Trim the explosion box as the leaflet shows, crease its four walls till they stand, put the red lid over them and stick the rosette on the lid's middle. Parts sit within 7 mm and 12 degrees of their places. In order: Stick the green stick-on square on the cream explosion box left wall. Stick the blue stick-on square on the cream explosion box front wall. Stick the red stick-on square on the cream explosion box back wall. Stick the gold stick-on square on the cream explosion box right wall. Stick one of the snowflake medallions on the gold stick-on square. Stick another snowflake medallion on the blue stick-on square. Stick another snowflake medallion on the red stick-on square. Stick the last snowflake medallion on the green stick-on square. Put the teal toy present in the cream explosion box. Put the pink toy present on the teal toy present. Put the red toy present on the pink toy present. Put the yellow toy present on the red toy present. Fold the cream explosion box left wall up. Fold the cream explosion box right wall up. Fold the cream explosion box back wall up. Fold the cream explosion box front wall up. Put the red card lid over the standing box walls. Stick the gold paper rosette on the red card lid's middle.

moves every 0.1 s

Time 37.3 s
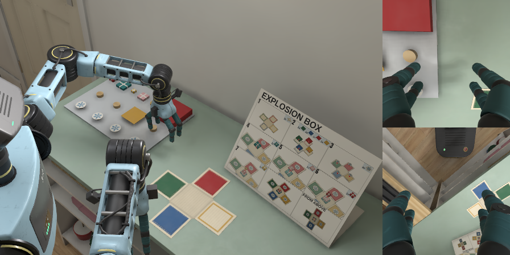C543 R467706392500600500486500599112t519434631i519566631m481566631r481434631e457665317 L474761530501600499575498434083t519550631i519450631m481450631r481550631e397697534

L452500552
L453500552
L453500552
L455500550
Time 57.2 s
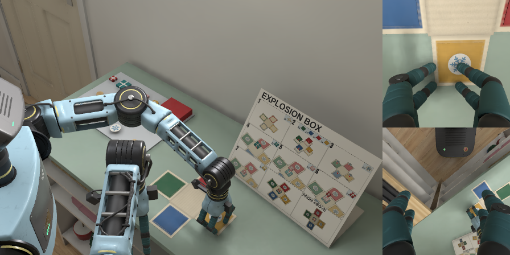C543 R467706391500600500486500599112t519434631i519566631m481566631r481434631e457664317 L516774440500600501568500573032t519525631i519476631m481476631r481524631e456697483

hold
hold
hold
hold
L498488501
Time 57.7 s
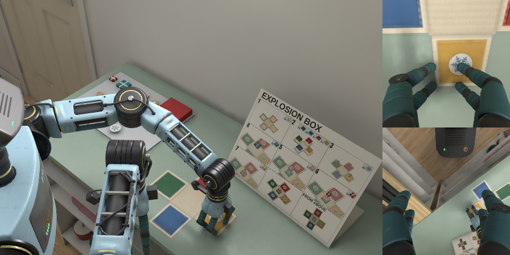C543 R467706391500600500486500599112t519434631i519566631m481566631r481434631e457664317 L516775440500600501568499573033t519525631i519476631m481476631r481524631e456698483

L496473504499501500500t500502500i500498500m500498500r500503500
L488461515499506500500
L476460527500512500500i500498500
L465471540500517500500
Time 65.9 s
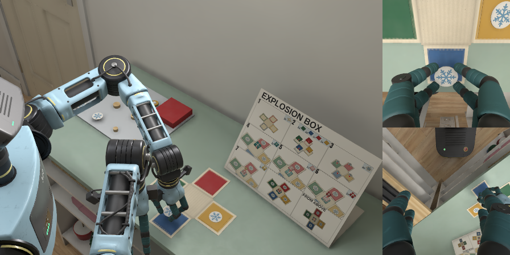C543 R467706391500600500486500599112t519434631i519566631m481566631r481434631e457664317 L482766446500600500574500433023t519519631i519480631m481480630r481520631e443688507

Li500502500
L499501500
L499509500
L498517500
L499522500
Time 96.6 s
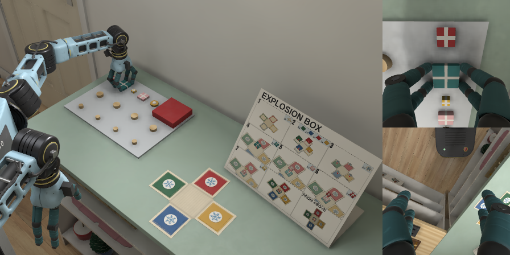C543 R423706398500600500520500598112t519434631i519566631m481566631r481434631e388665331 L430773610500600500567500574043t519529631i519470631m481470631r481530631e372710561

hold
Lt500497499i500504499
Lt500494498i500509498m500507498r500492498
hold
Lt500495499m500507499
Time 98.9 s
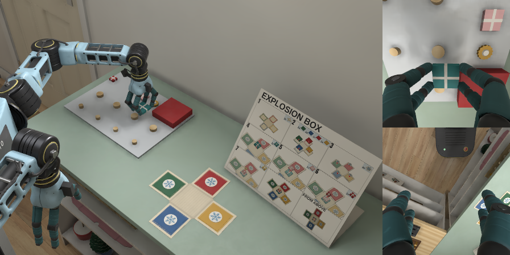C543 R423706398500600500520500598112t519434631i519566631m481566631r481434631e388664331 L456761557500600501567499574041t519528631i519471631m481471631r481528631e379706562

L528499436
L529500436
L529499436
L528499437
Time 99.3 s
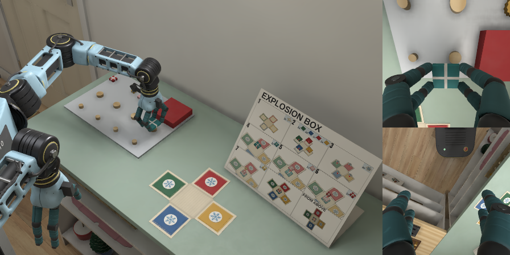C543 R423706398500600500520500598112t519434631i519566631m481566631r481434631e388664331 L466761535500600501567499574041t519528631i519471631m481471631r481528631e394700560

L528499437499499499500
L528499437e549481477
L529499437e550480472
L529499437
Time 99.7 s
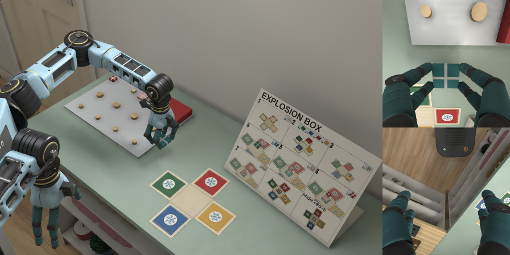C543 R423706398500600500520500598112t519434631i519566631m481566631r481434631e388664331 L476761514500600501566500575041t519528631i519471631m481471631r481528631e411694552

L528499437
L528499437
L528499437
L529499436
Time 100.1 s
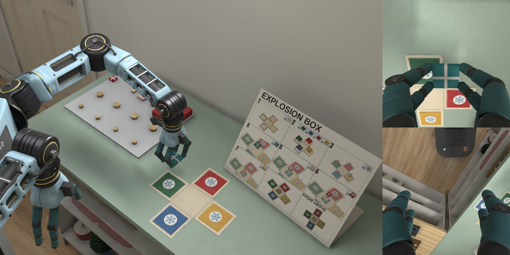C543 R423706397500600500520500598112t519434631i519566631m481566631r481434631e388664331 L485761493499600501566500575041t519528631i519471631m481471631r481528631e427690538

L528500436
L528501438
L526505442
L519513456
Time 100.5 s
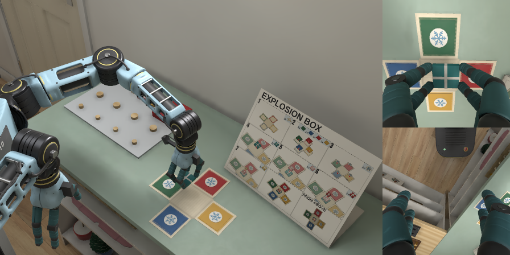C543 R423706397500600500520500598112t519434631i519566631m481566631r481434631e388664331 L495761472499600501566500575041t519528631i519471631m481471631r481528631e438690520

L511519473
L504516488
L501509496
hold
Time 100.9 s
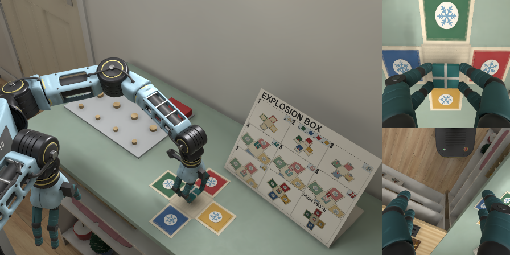C543 R423706397500600500520500598112t519434631i519566631m481566631r481434631e388664331 L498767465500600500566500575041t519528631i519471631m481471631r481528631e441693513

hold
hold
L499508500e501503497
L499517500e501506496
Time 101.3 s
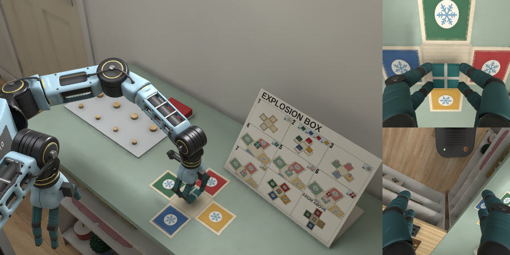C543 R423706397500600500520500598112t519434631i519566631m481566631r481434631e388664331 L498768464500600500566500575041t519528631i519471631m481471631r481528631e441694513

L499522500499500500500e502509495
L500520500t500497500i500506499m500506499r500495499
L500513500t500499500i500502500m500502500r500498500
Lt500501500i500499500m500499500r500501500
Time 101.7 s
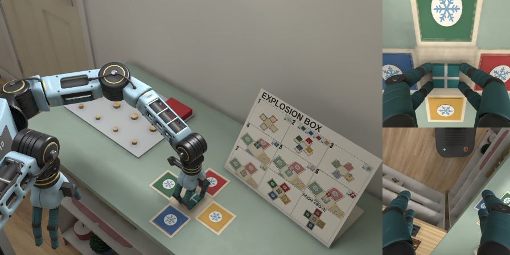C543 R423706397500600500520500598112t519434631i519566631m481566631r481434631e388664331 L499775464500600500566501575042t519528631i519470631m481470631r481529631e442696511

Lt500503500i500497500m500497500r500503500
Lt500505500i500495500m500495500r500505500
hold
Lt500503500i500498500
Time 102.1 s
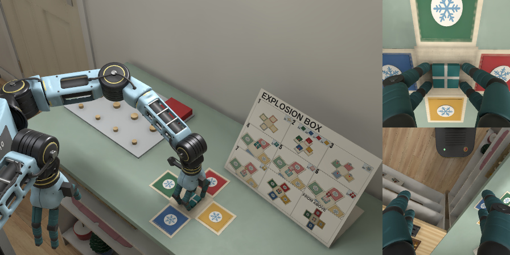C543 R423706397500600500520500598112t519434631i519566631m481566631r481434631e388664331 L499775464500600499566500575051t519533631i519466631m481466631r481533631e442697511

Lt500502500i500499500m500499500r500502500
L498498500
L498491496
L497485491r500501500
L495486480
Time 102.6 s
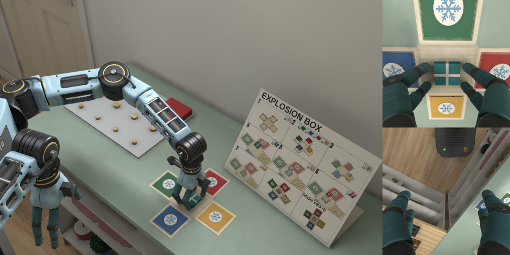C543 R423706397500600500520500598112t519434631i519566631m481566631r481434631e388664331 L498773463500600499566500575052t519534631i519466631m481466631r481534631e442696511

L493493473
L494502475
L495508483
L497507492
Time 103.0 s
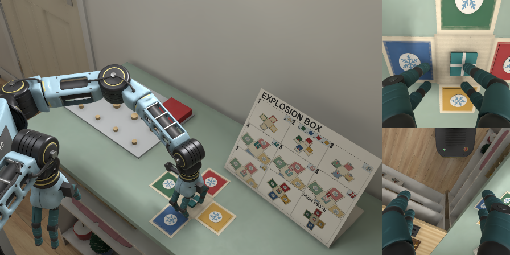C543 R423706397500600500520500598112t519434631i519566631m481566631r481434631e388664331 L497772455500600500566500575052t519534631i519466631m481466631r481534631e443696506

hold
hold
L499502500
hold
hold
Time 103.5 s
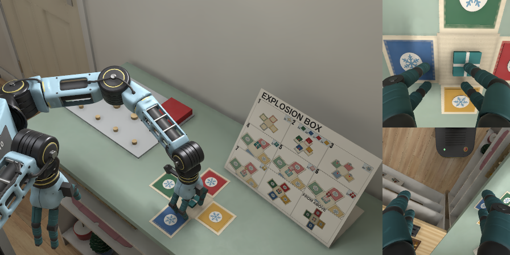C543 R423706397500600500520500598112t519434631i519566631m481566631r481434631e388664331 L496773455500600500566500575053t519535631i519466631m481466631r481534631e443696506

L499488502
L497475506t500496500i500503500m500503500r500497500
L493464520i500506500m500506500r500494500
L487465536t500495500i500509499m500509499r500491499
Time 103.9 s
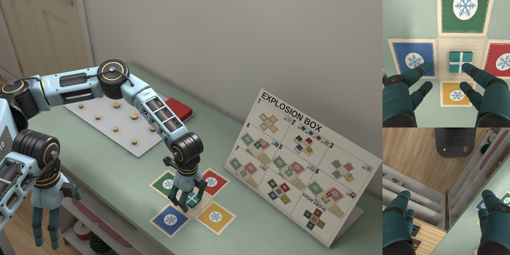C543 R423706397500600500520500598112t519434631i519566631m481566631r481434631e388664331 L495765458500600500566500575047t519532631i519469631m481469631r481531631e442693509

L482475551t500498500i500503500m500503500r500497500
L479487560t500500501i500498500m500498500r500502500
L478496564t500501500
L477499565e469499549
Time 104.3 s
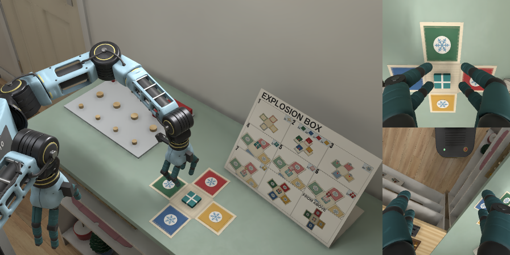C543 R423706397500600500520500598112t519434631i519566631m481566631r481434631e388664331 L489760478501600499566500575046t519531631i519469631m481469631r481531631e434689527

L477500565501501501500e466501546
L477500565e463503543
L477500565
L477500566
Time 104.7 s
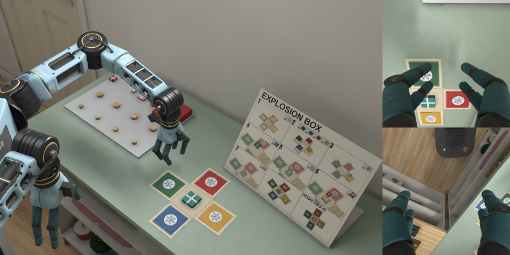C543 R423706397500600500520500598112t519434631i519566631m481566631r481434631e388664331 L482760501501600499567500574046t519531631i519469631m481469631r481531631e422690543

L477500565
L477500565
L476500565
L477499565
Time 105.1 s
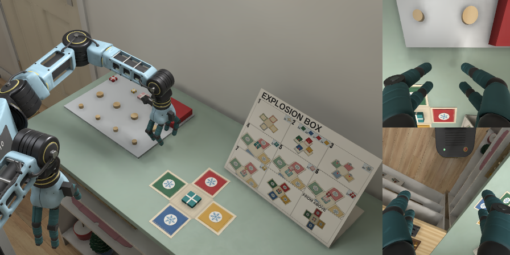C543 R423706398500600500520500598112t519434631i519566631m481566631r481434631e388664331 L475760523501600499567500574046t519531631i519469631m481469631r481531631e407695554

L477499565
L477499565
L476500565
L476500565
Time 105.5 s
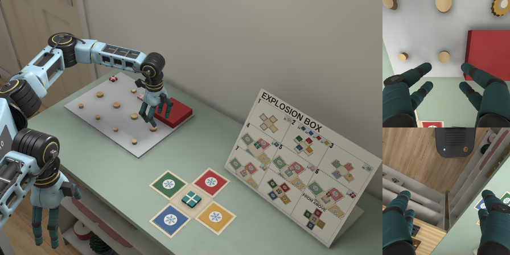C543 R423706398500600500520500598112t519434631i519566631m481566631r481434631e388664331 L467760545501600499567500574046t519531631i519469631m481469631r481531631e393700560

L476500565e473514504
L477500565
L477500565
L477500565
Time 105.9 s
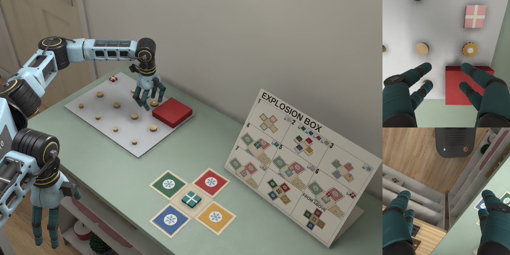C543 R423706398500600500520500598112t519434631i519566631m481566631r481434631e388664331 L460760568501600499567501574046t519531631i519469631m481469631r481531631e384705561

L477499564
L477500561
L481502550
L486504537
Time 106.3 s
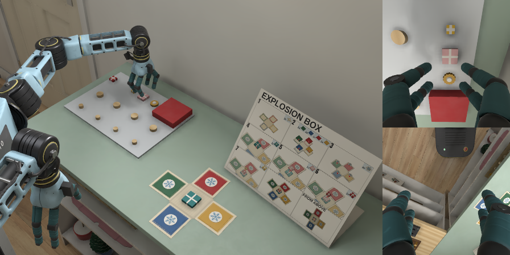C543 R423706398500600500520500598112t519434631i519566631m481566631r481434631e388664331 L454761588500600499567501574046t519531631i519469631m481469631r481531631e382705562

L491503522
L495501510
hold
hold
hold
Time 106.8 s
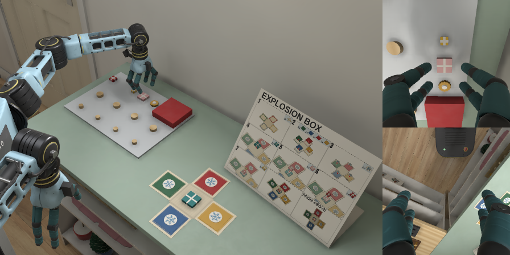C543 R423706397500600500520500598112t519434631i519566631m481566631r481434631e388664331 L453762592500600500567500574046t519531631i519469631m481469631r481531631e382705562

L498508498
L497516497e500505500
L497522497
L498523498
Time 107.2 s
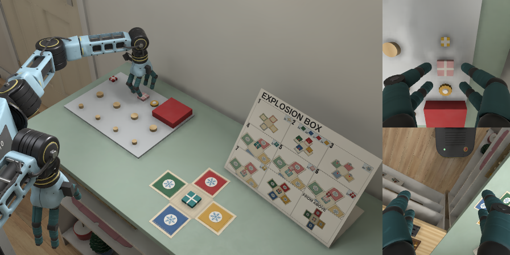C543 R423706398500600500520500598112t519434631i519566631m481566631r481434631e388665331 L452766591500600500567500574046t519531631i519469631m481469631r481531631e382706561

L498521499
L498517499501500500500
L498510499
L499504499
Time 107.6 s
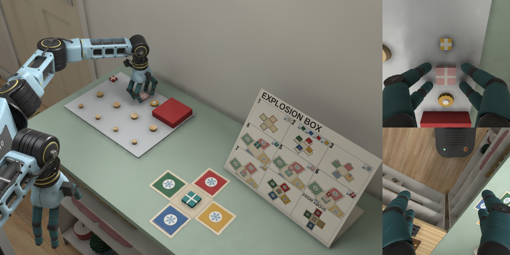C543 R423706398500600500520500598112t519434631i519566631m481566631r481434631e388665331 L452773591500600500567500574046t519531631i519469631m481469631r481531631e382706561

hold
Lt500494500i500506500m500506500r500494500
Lt500498500i500503500m500503500r500498500
Lt500495499i500508499m500508499r500492499
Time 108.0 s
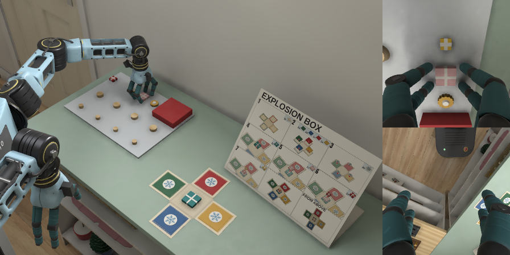C543 R423706398500600500520500598112t519434631i519566631m481566631r481434631e388665331 L452773591500600500567500574040t519528631i519472631m481471631r481529631e382706561

Lt500495500i500505500m500505500r500495500
Li500505500m500505500
Lt500496501i500499501m500499501r500496501
Lt499500500i500501500m500501500r500499500
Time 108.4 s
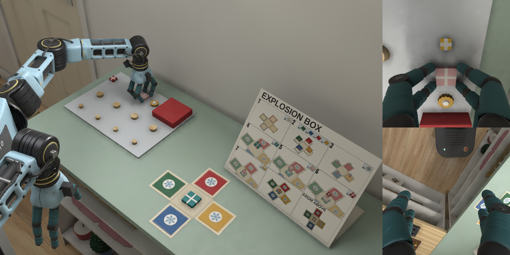C543 R423706397500600500520500598112t519434631i519566631m481566631r481434631e388664331 L452773591500600500567500574033t519524631i519475631m481475631r481524631e382706561

Lt500497499i500507498m500507498r500494498
Li500509498m500509498r500494498
Lt500495499i500509498m500510498r500493498
Lm500508498r500493498
Lr500492498
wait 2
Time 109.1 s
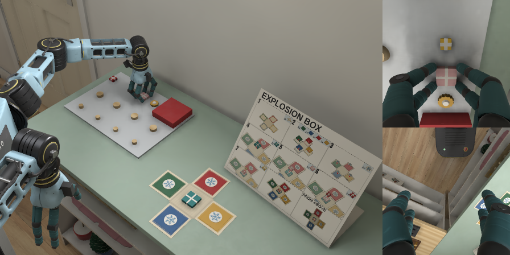C543 R423706398500600500520500598112t519434631i519566631m481566631r481434631e388665331 L452773591500600500567500574030t518524631i519477631m481477631r481524631e382706561

L499488499
L500477498
L503466489
L507463478
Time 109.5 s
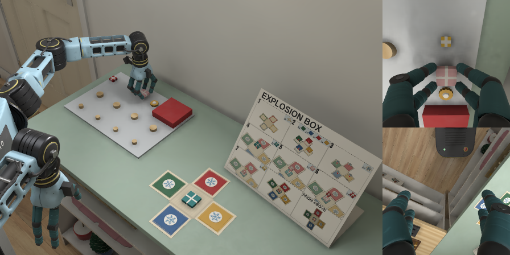C543 R423706398500600500520500598112t519434631i519566631m481566631r481434631e388665331 L452767590500600501567500574030t518524631i519477631m481477631r481524631e381706562

L513472462
L518485449e508498500
L521495440e512499499
L523498437
